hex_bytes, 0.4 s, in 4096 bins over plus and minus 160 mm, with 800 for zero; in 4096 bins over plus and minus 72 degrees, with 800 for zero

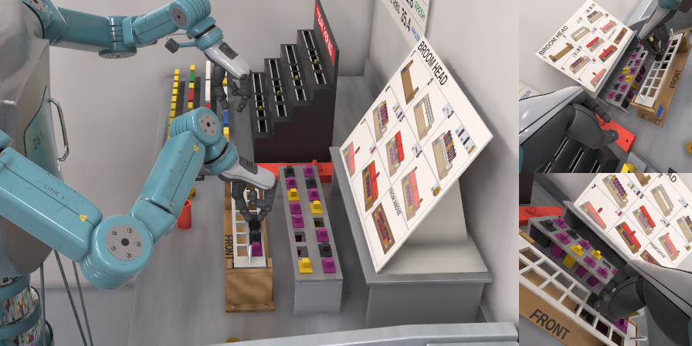R 3 787 1136, 1 100 2, 100 -1 2, 1, tips 15 35 124, 16 57 126, 7 45 63. L -48 697 1424, 0 100 0, -92 0 38, 9, tips 15 -30 125, 15 -63 125, 6 -44 74. Base. Camera 899, 1 52 85, 100 -2 0

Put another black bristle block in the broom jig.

8007FE874800800800FFF7FA7D980D7F983180C800800800800800800800800800E8B800800800800800800800800800800800800
